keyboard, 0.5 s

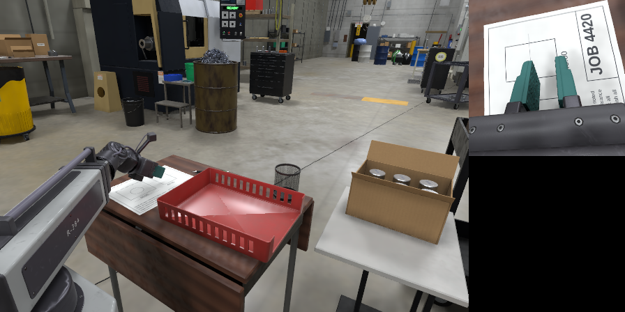R -258 429 893, 50 57 65, 80 0 -60, 22. Base. Camera 1184, 1 38 92, 100 -2 0

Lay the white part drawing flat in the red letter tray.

> f10
